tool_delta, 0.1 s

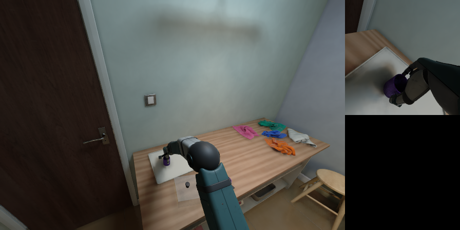R -45 693 647, 0 100 2, -32 -2 95, 41, tips 15 8 125, 15 85 125, 6 44 74. Base. Camera 1530, 0 44 90, 100 0 0

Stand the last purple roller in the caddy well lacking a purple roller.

R500500500500500500496t500503500i500495500m500500499 B500500500
